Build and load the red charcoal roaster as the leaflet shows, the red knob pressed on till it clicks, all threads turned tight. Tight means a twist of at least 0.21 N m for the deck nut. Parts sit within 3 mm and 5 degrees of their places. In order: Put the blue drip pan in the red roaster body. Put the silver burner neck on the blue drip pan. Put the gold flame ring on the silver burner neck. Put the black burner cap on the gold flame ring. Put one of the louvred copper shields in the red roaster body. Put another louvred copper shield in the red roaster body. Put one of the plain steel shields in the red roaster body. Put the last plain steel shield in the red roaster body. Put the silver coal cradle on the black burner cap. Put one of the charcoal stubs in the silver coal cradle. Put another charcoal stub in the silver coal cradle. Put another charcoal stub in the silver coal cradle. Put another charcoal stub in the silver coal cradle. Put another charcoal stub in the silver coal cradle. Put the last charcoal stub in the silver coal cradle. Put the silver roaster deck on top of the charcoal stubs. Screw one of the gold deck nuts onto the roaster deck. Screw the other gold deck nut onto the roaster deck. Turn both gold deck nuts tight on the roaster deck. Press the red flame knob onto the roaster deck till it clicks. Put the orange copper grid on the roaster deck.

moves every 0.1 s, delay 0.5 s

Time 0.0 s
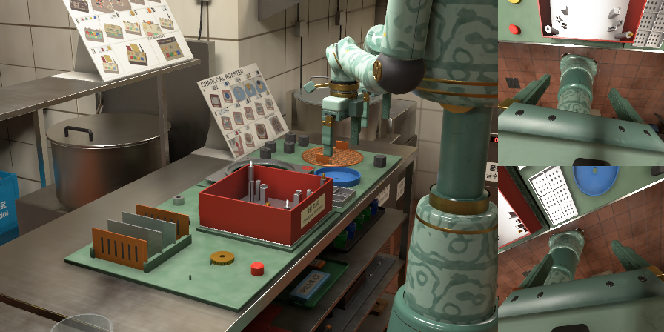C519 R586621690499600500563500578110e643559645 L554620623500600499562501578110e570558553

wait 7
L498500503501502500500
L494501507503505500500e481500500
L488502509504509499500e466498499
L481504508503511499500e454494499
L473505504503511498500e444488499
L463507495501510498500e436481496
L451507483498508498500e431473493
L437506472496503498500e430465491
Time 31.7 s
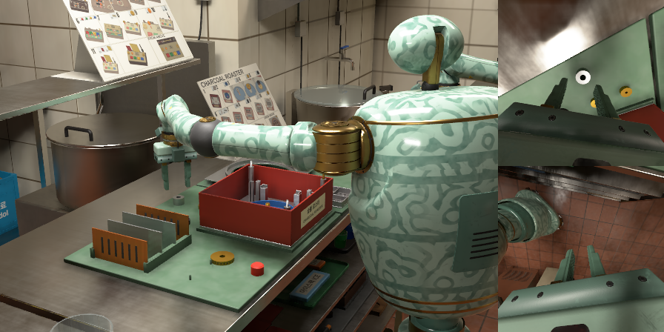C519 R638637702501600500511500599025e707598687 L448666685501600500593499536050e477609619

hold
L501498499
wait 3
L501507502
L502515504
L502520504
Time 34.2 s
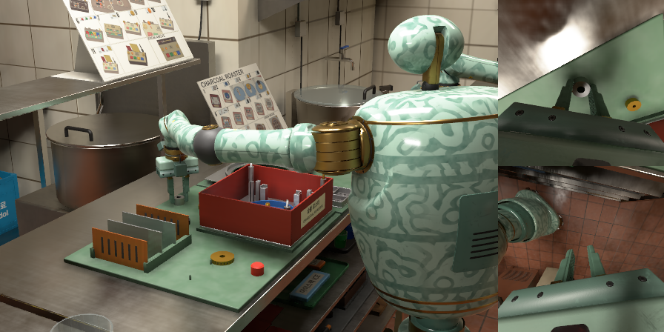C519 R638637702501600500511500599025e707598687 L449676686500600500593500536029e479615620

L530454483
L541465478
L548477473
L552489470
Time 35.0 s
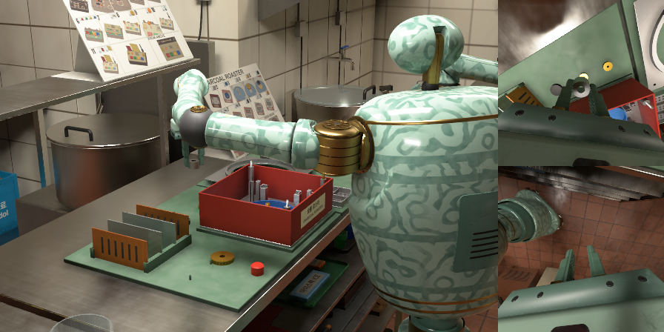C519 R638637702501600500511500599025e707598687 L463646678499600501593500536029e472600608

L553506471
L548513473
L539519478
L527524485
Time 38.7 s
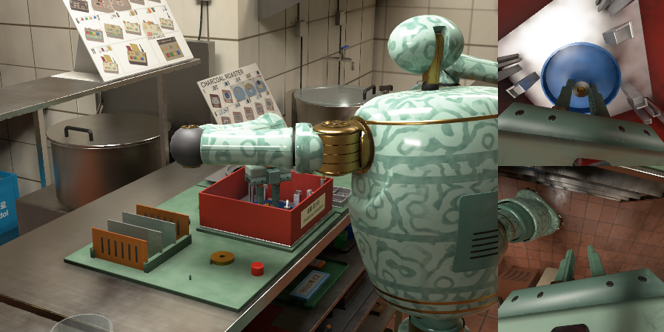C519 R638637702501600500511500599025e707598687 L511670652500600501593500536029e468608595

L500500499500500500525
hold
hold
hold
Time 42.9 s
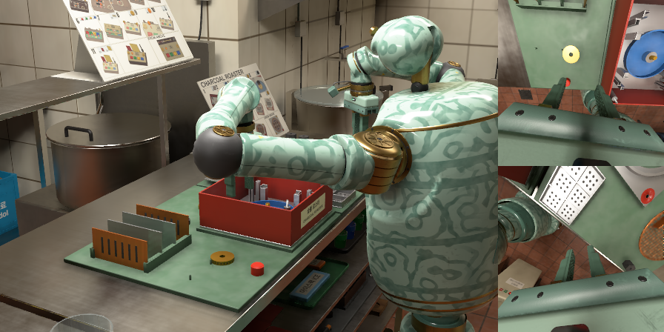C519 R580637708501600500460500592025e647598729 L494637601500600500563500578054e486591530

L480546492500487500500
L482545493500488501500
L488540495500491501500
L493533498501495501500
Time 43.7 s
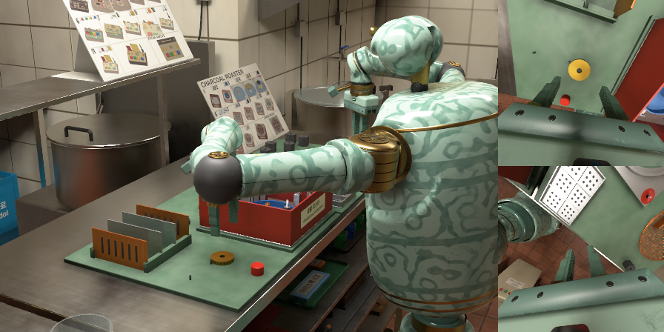C519 R579637708501600500460500592025e647598729 L484661598500600499543500590074e487601526

hold
hold
L501508500
L501517500
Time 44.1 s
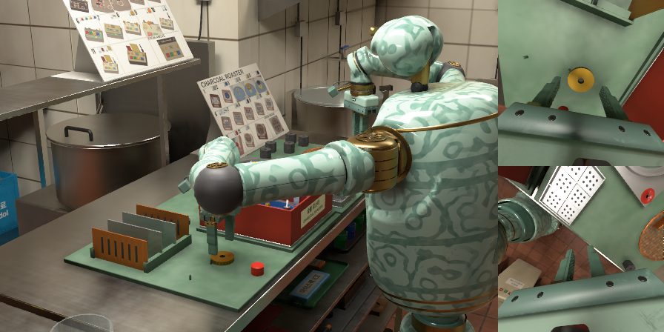C519 R579637708501600500460500592025e647598729 L483670597500600500541500591074e487606526

L501519500
L500515500
L501508499
hold
hold
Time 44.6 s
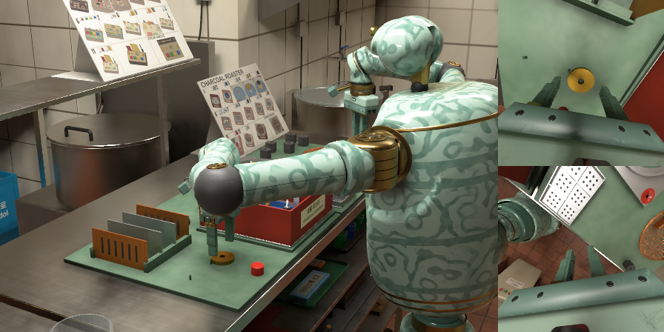C519 R579637708501600500460500592025e647598729 L483671597500600500541500591074e487607526

L500500500
L500500500500500500473
hold
hold
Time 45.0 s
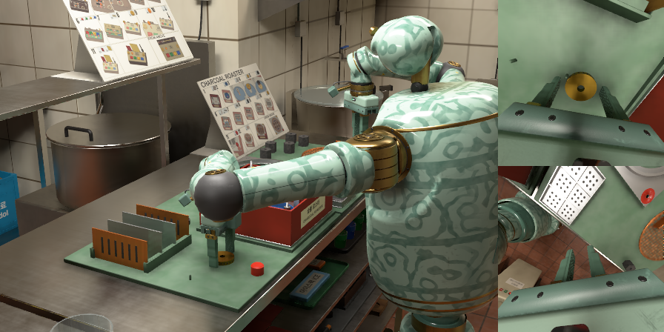C519 R579637708501600500460500592025e647598729 L483678597500600500541500591074e487610527

hold
hold
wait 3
L500498500
L500489500
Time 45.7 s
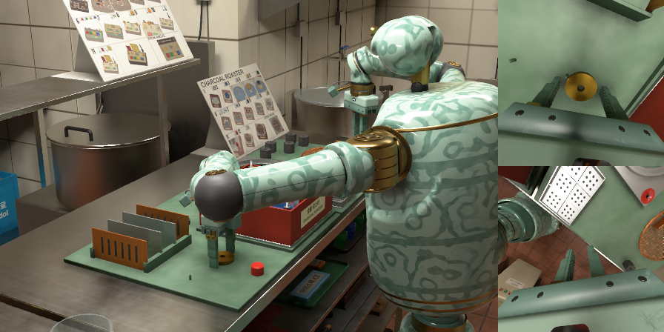C519 R579637708501600500460500592025e647598729 L483678597500600500541500591062e487610526

L500478501
L502462503
L505450508
L509446517
L514449528
L520461540
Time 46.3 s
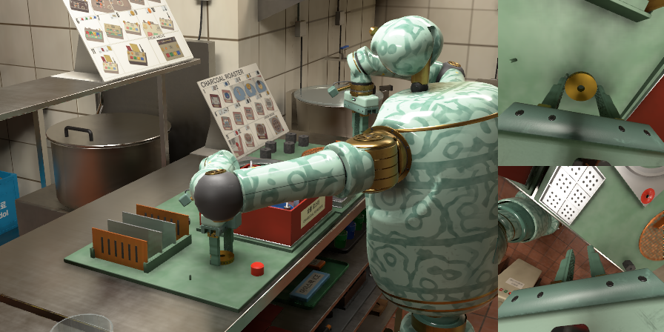C519 R579637708501600500460500592025e647598729 L483676597500600500541500591055e487609526

L525474548
L528488553
L528497555
L529503555
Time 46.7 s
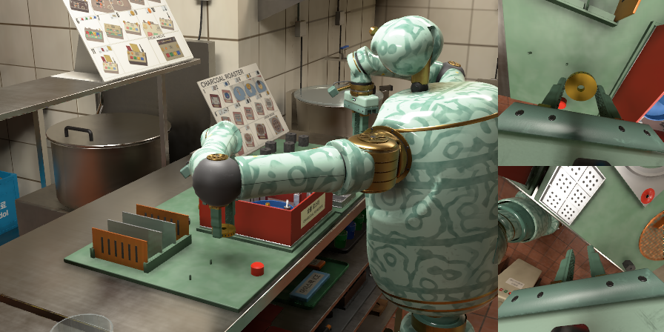C519 R579637708501600500460500592025e647598729 L485658601500600500541500591055e486602529

L528506554
L527511551
L524517546
L518523534
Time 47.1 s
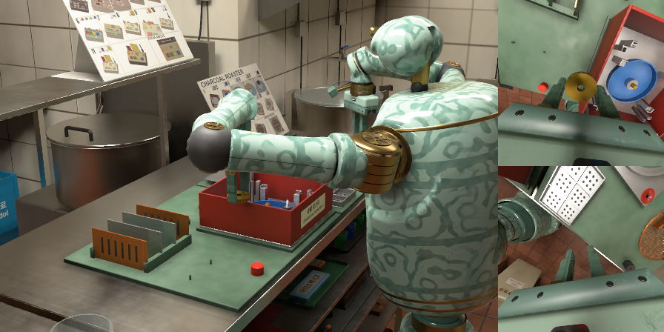C519 R579637708501600500460500592025e647598729 L494647620500600500541500591055e482593549

L511526521
L505522510
L501516503
L500508500501500500500
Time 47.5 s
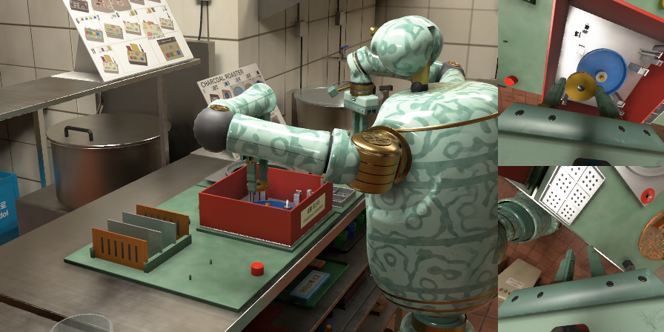C519 R579637708501600500460500592025e647598729 L506649642500600499541501591055e484591573

hold
hold
hold
L500501499
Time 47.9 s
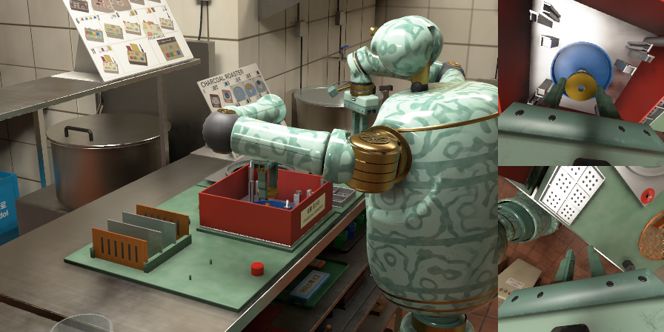C519 R579637708501600500460500592025e647598729 L511659652500600500541500591055e487597585

L499504499
L499505499
L500504499
L501504500
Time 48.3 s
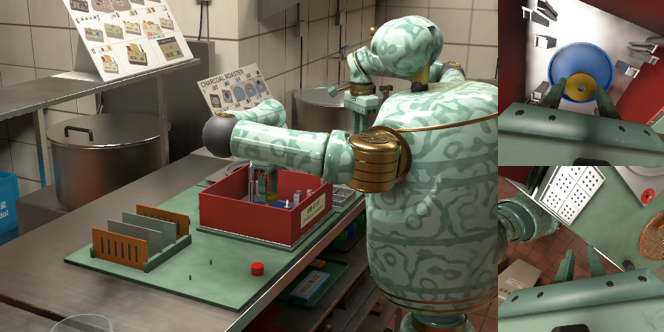C519 R579637708501600500460500592025e647598729 L511661652500600501541499591055e487598585

L501504500e500507501
L500504500
L500504499
L501504499
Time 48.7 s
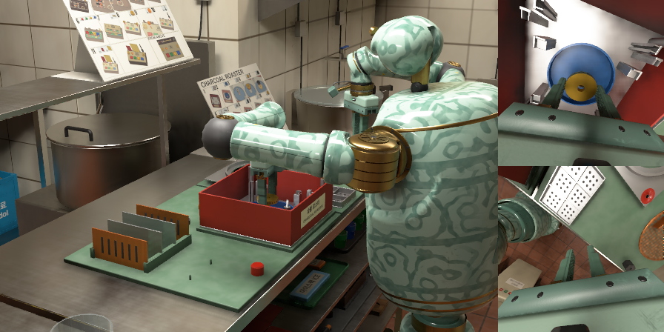C519 R579637708501600500460500592025e647598729 L511663652500600500541499591055e487599585

L501504499
L500504500
L500504500
L500504500
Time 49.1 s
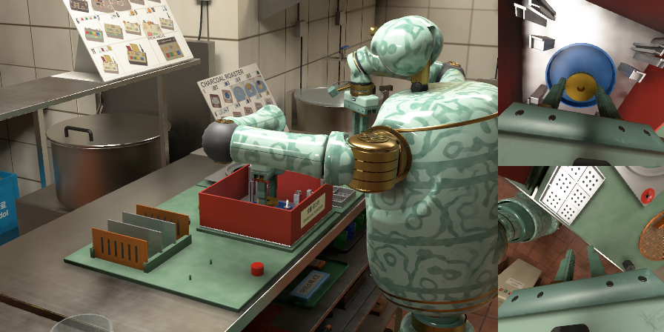C519 R579637708501600500460500592025e647598729 L511665652500600500541499591055e486602585

L501504499
L501504499
L501504499
L500499500
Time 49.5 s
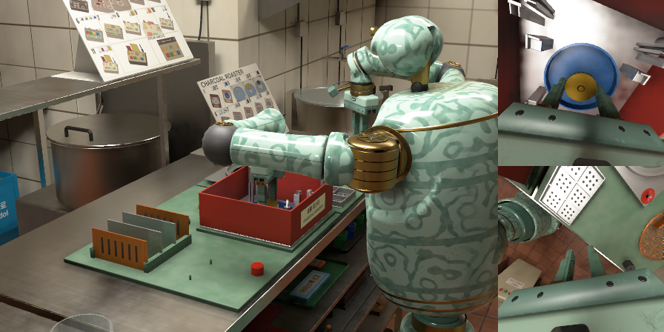C519 R579637708501600500460500592025e647598729 L511667652500600500541499591055e486603585

hold
hold
L501499499
hold
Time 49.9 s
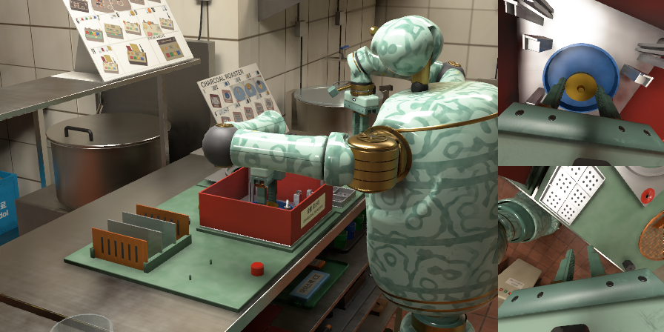C519 R580637708500600500460500592025e647598729 L511668652500600501541499591055e486604585

hold
L500500500500500500523
hold
hold
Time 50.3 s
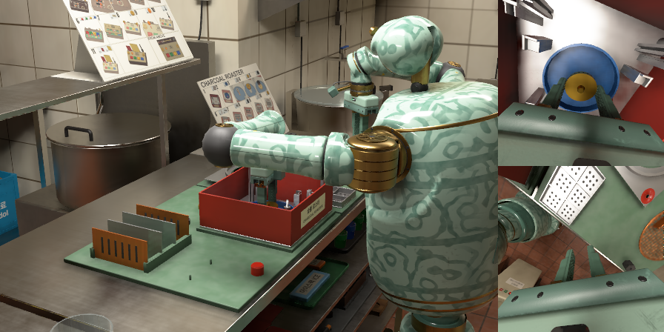C519 R579637708501600500460500592025e647598729 L511668652500600500541499591055e486604585

L501499499
L501498499
L500490499
L498481500
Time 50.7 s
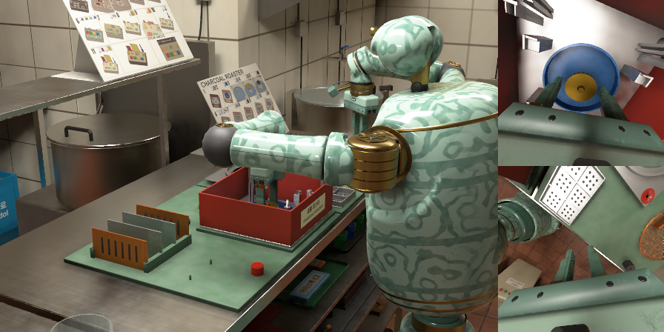C519 R579637708501600500460500592025e647598729 L511668652500600500541500591078e486604585

L490468499500501501500
L479461498500502501500
L465462498500504500500
L453470498500506500500
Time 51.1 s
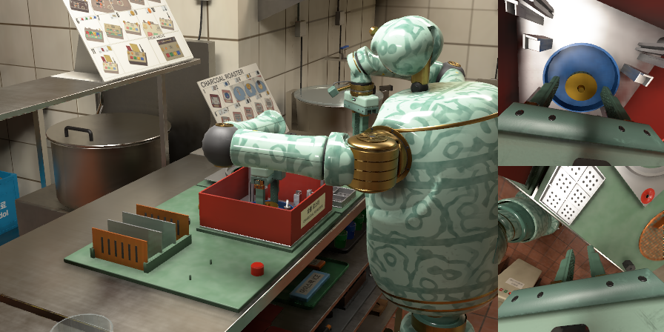C519 R579637708501600500460500592025e647598729 L511668652500600500541500591078e486604585

L446479497499508500500
L443486497499508500500
L442491497500507501500
L442497497500507501500
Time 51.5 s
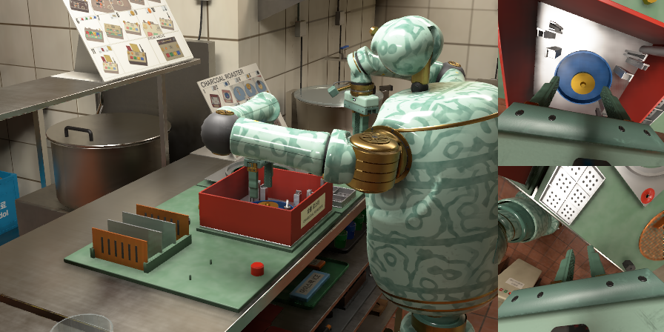C519 R580637708500600500460500592025e647598729 L505654652500600501543499590078e486596583

L444508497500507501500
L449520498500507501500
L461533498500506501500
L473540498500504501500
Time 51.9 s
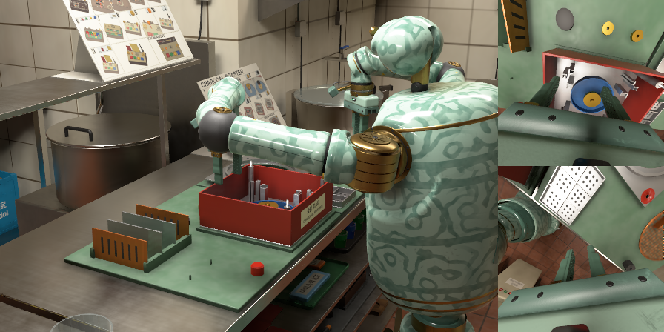C519 R579637708501600500460500592025e647598729 L482646651500600500552500585078e485594579

L485540499
L493533500
L498524501
L500515500
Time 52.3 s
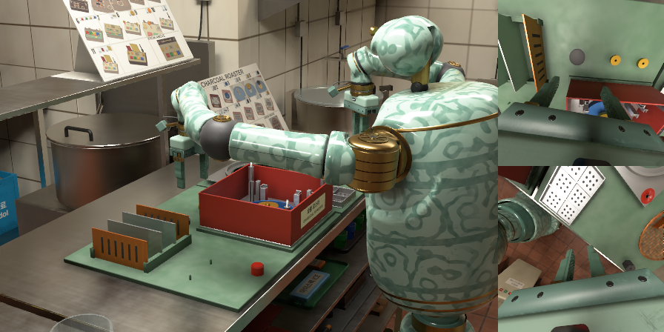C519 R579637708501600500460500592025e647598729 L460651650500600500560500580078e486599582

L501508500
hold
hold
hold
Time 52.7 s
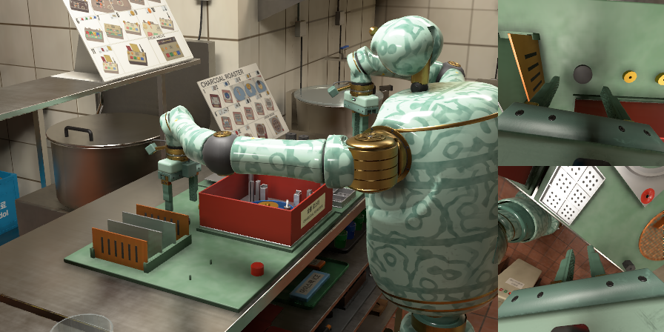C519 R579637708501600500460500592025e647598729 L454666649500600500562500578078e487609585

L500505502500500500484
L499511503
L499516503
L499517501
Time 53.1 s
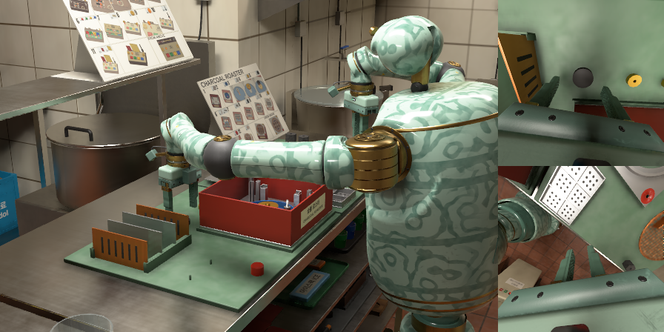C519 R579637708501600500460500592025e647598729 L454669649500600500562500578078e487611585

L500514500
L501509499
L501504499
hold
hold
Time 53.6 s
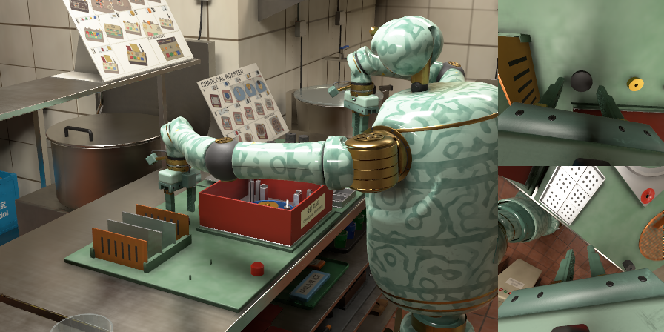C519 R579637708501600500460500592025e647598729 L454673650500600500562500578062e488613587

L500500500500500500475
hold
hold
hold
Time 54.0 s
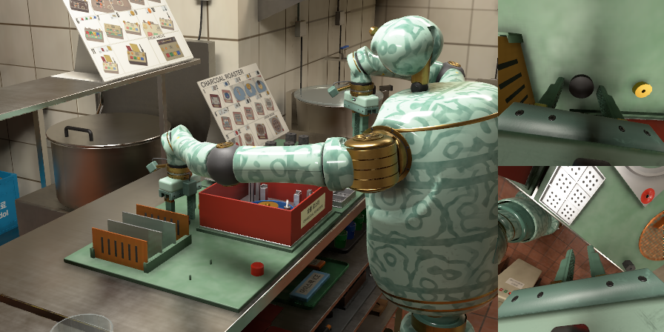C519 R579637708501600500460500592025e647598729 L454678650500600500562501578062e488616587

L501498500
L501489500500500500493
L501478500
L503462499
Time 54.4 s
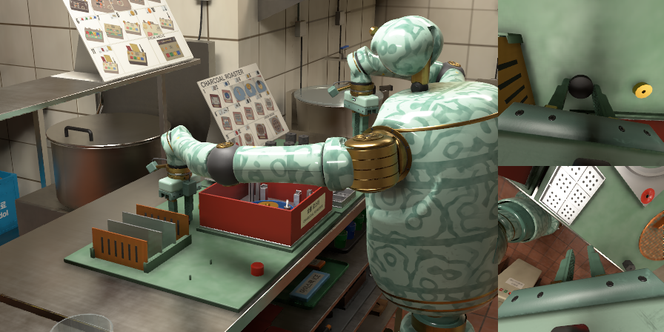C519 R579637708501600500460500592025e647598729 L454678650500600500562501578043e488616587

L507450499
L515443500
L525445500500500500500
L538455501
L549467501
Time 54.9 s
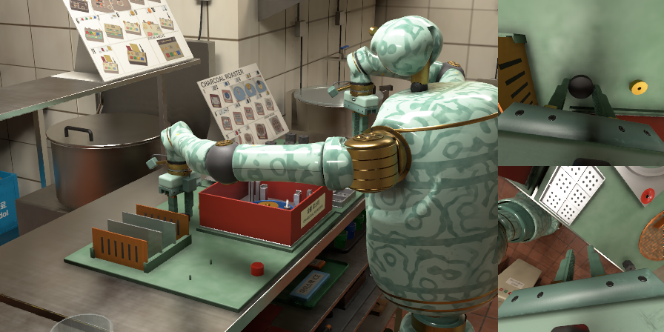C519 R579637708501600500460500592025e647598729 L454674651500600500562500578043e488614587

L557483501
L561496501
L563505501
L563510501
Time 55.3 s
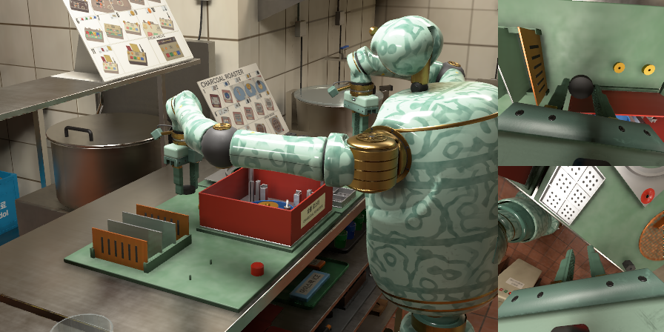C519 R579637708501600500460500592025e647598729 L460652651499600500562500578043e486603583

L558516501
L551521501
L537525500
L524526500
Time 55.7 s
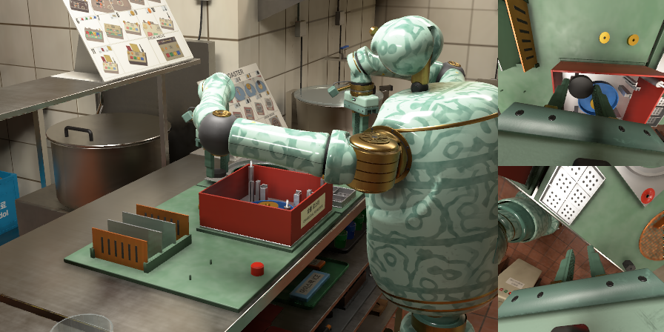C519 R579637708501600500460500592025e647598729 L482644651499600500562501578043e485595579

L512522500
L505515500
L501507500
hold
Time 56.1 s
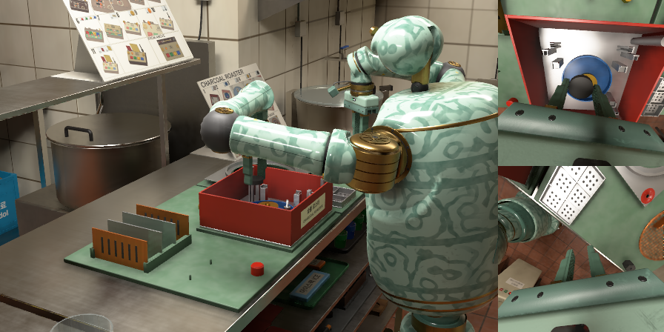C519 R580637708501600500460500592025e647598729 L505650652499600500562501578043e486595582

hold
hold
L500501499
L500503499
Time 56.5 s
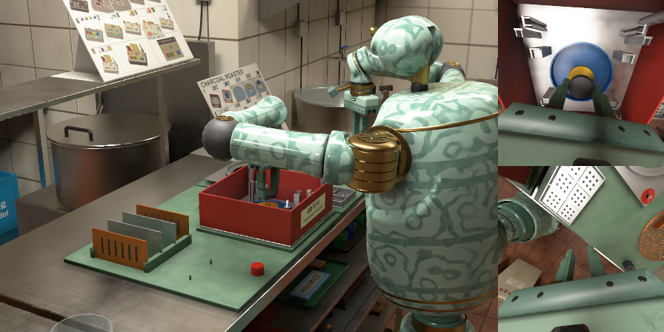C519 R579637708501600500460500592025e647598729 L511660652499600500562500578043e487600585

L500504500
L500504500
L500504500
L500504499
L500504499
L500504500
